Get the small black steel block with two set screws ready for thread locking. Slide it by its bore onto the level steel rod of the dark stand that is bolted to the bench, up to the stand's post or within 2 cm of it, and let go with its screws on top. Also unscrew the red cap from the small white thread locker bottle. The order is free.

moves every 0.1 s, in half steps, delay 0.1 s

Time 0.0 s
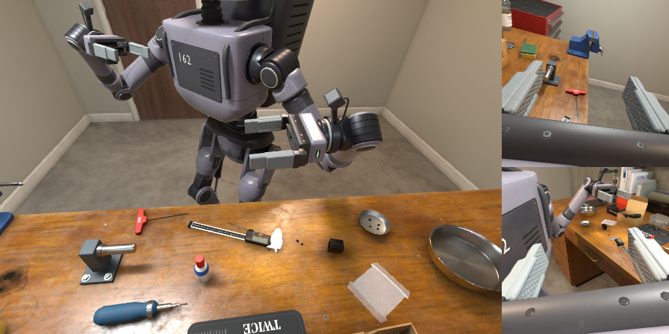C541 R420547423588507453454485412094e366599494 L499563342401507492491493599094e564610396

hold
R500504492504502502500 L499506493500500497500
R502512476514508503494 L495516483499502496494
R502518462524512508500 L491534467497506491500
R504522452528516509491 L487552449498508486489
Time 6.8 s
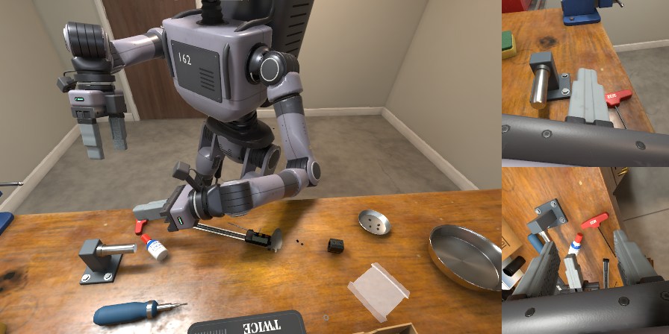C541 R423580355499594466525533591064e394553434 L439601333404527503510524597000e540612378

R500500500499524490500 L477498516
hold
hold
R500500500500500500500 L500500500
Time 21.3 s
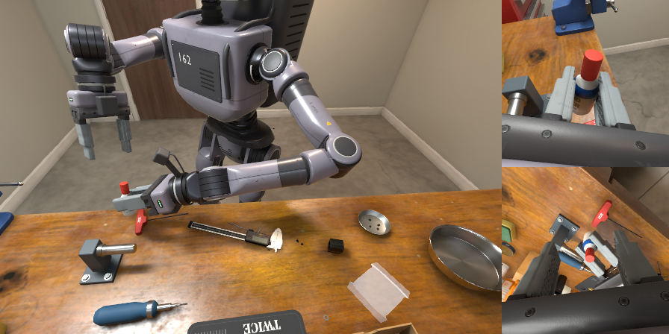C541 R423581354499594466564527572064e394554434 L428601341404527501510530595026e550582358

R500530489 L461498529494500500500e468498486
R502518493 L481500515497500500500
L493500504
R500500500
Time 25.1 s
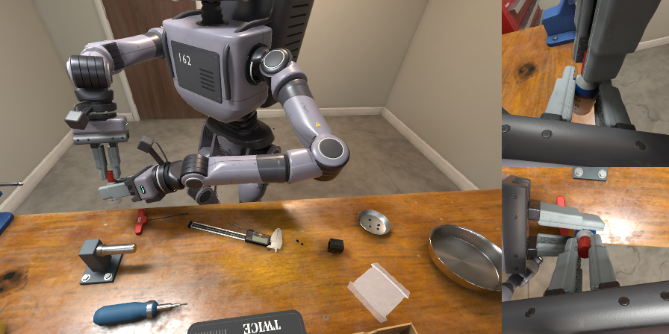C541 R421592349499594466409485462014e395552433 L419600347404527500509534593026e544581355

R504500499498398535500
R504500499499400537500
R507500499499400537500
R507500499498400535500
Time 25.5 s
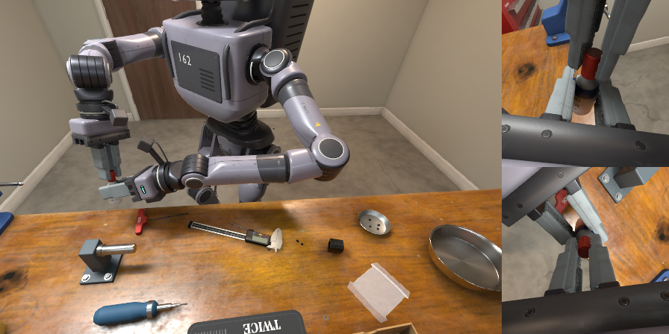C541 R421592349499594466463468413014e395550434 L419600347404527500510535593026e544581355

R506500500498398535500
R506500500499398537500
R506500500499400537500
R506500500500398535500
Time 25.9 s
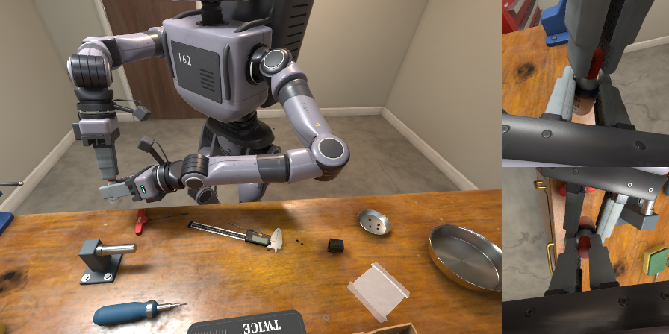C541 R421591349499594465537468413014e395549434 L419600347404527500510535593026e544581355

R506502500500398535500
R506502500499400537500
R506500503499404534500
R504498504501424527500
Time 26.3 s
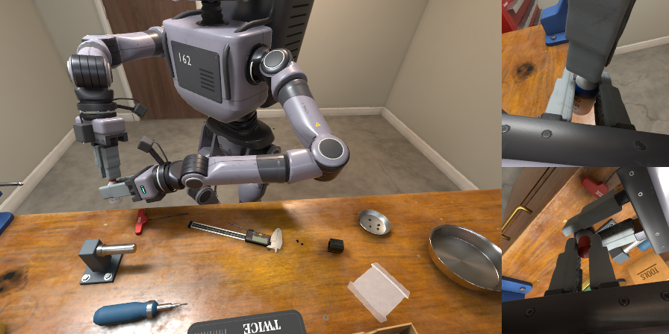C541 R421591348499594465591487462014e395548434 L419601348404527500510534593026e544581355

R504496504501452518500
R503496503500476508500
R503498503501492501500
hold
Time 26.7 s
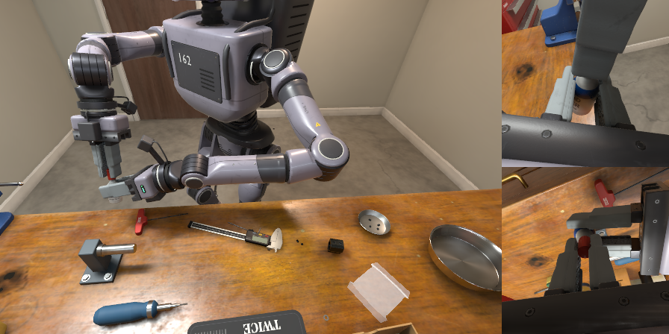C541 R422590349499593464600498492014e394547434 L419600348404527501510534593026e543581355

hold
R503504500
R503506500500500500536
R503506500
R503504500501500499500
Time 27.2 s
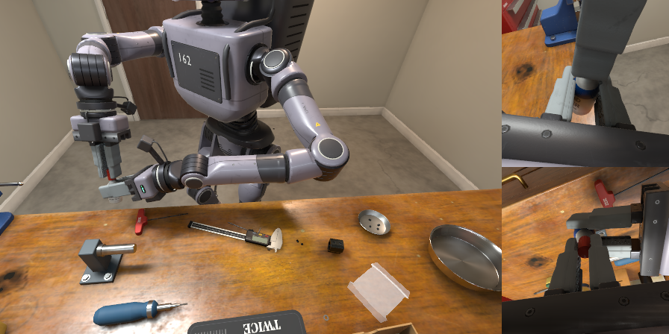C541 R421591349499594465600498491014e394547434 L419600348404527501510534593026e543581355

hold
hold
hold
R500496503
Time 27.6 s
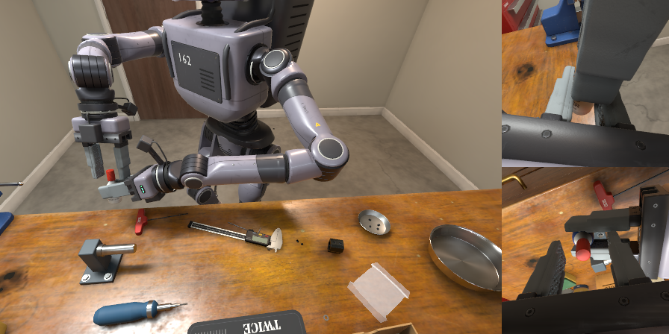C541 R422591349499594465600497492050e395547434 L419600347404527500510534594026e543581355

R500480508
R500462517
R499444540
R498436562e451472530 L504500499
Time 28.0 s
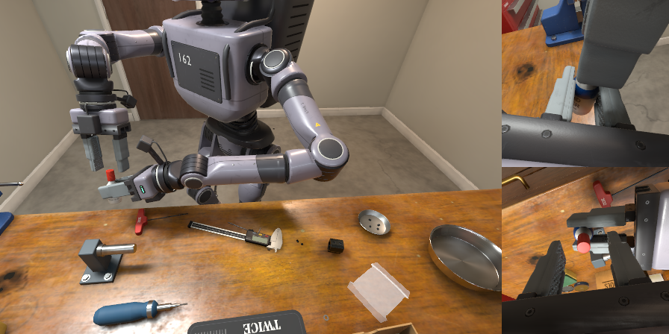C541 R422586351500594465600497492050e393545435 L419600347404527500510534594026e543581355

R498446576 L516502491501500499500
R501466576 L533502477504500499500
R500480561 L555502459508500500500e543506520
R500488538 L574502447511500500500e552520531
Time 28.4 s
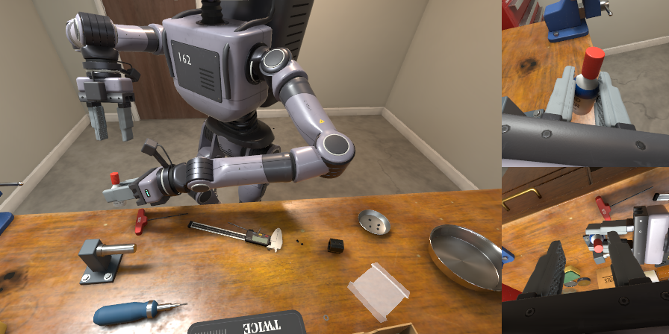C541 R422576366499594465600497492050e383540442 L423601344404528501510532594026e546579355

R501494518 L586504443514500500500
R501498507 L588500439514500500500
L589500437514502500500
L589502437514502500500
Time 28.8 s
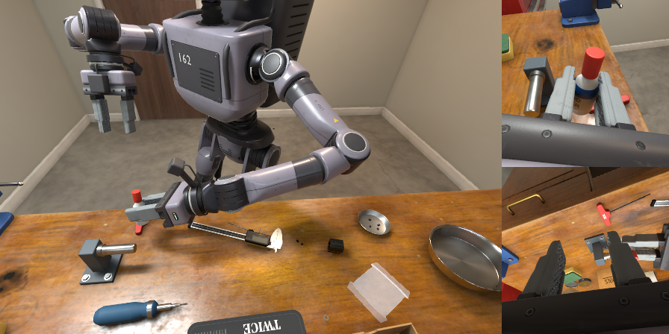C541 R422575370500594465600497492050e380539445 L441601331404527503510522597026e557581361

L591502436514500500500
L591502436514500500500
L589506437514500500500
L588514439517500500500
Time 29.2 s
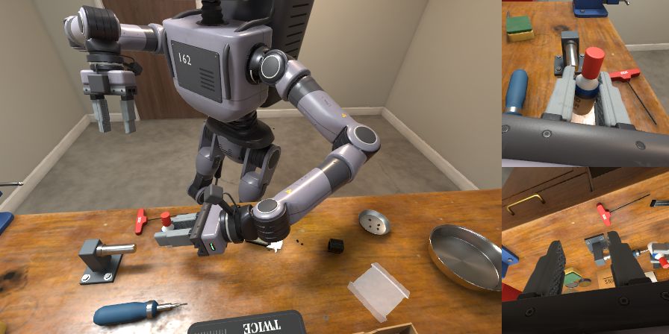C541 R422575370500594465600497492050e380539445 L460601318404527507510512599026e563579365

L569538451517500500500
L546562467514500500500
L523568484510500499500
L510554493506500497500
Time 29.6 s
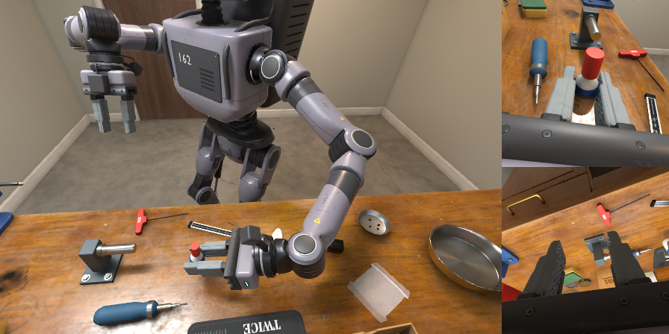C541 R422575370500594465600497492050e380539445 L473610308404525509510502599026e562582365

L503536497503500497500
L500526500501500499539
hold
L500506500
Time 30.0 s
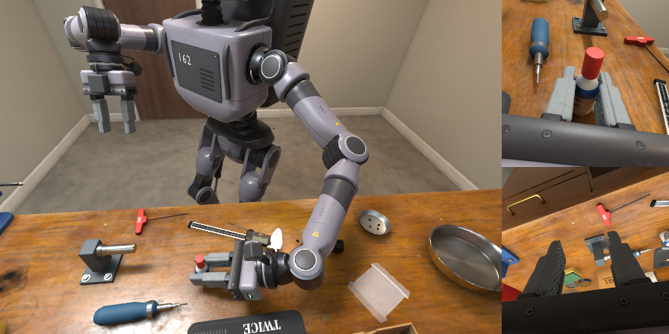C541 R422575370500594465600497492050e380539445 L474617308404526510510500599026e559586365

hold
hold
hold
hold
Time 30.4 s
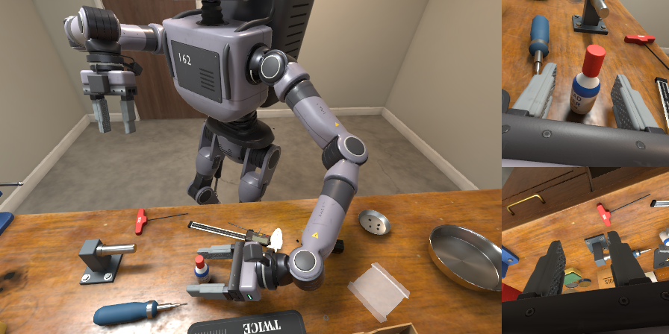C541 R422575370500594465600497492050e380539445 L474618308404526510510500599065e559586365

hold
L500494500499500490497
L503490500498498477500
L506484500497498467500
L507484499497500465500
